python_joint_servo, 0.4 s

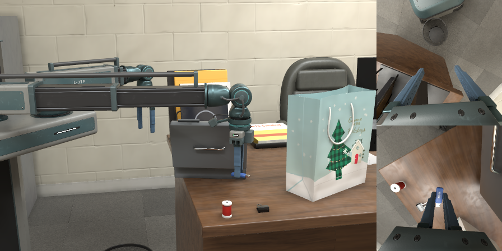R joints -36 213 238 0 -90 21, 739 329 85, 0 0 -100, -26 97 0, 17. L joints 77 9 3 0 -90 0, 144 572 85, 0 0 -100, -97 23 0, 80. Torso joints 595. Camera 1361 -765 556, -58 78 -25, 81 59 -1
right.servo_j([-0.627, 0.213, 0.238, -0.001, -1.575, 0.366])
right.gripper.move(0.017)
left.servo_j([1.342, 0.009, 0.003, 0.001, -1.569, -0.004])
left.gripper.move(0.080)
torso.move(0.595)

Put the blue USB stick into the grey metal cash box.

right.servo_j([-0.623, 0.209, 0.234, 0.014, -1.540, 0.388])
right.gripper.move(0.000)
